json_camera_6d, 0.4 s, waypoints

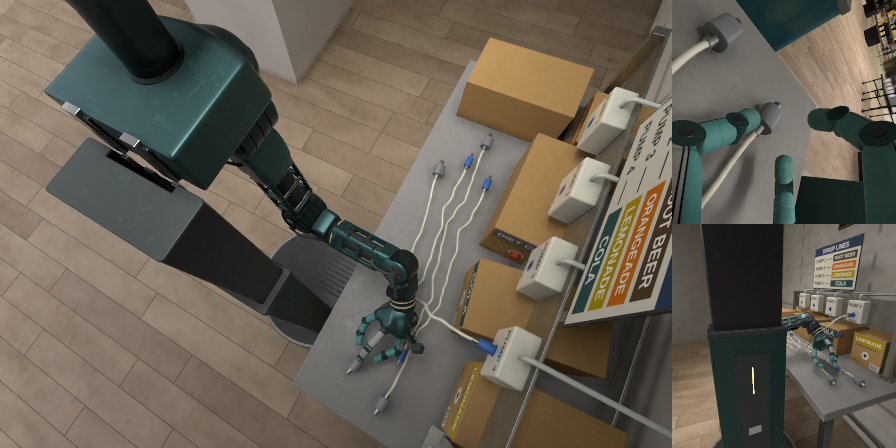R 76 312 903, -55 78 31, -84 -52 -18, 49, tips 0 -33 153, 28 16 152, -28 16 152. Base. Camera 1028, -11 -33 -94
{"arm": {"position": [0.076, 0.312, 0.903], "rotation": [-0.021, 0.358, -0.933, -0.837, -0.518, -0.179], "gripper": 0.049, "thumb": [0.000, -0.033, 0.153], "index": [0.028, 0.016, 0.152], "middle": [-0.028, 0.016, 0.152]}, "base": [0.000, 0.000, 0.000]}

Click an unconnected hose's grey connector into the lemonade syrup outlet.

{"arm": {"position": [0.059, 0.343, 0.927], "rotation": [-0.022, 0.358, -0.933, -0.837, -0.517, -0.179], "gripper": 0.049, "thumb": [0.000, -0.031, 0.153], "index": [0.028, 0.016, 0.152], "middle": [-0.028, 0.016, 0.152]}, "base": [0.000, 0.000, 0.001]}
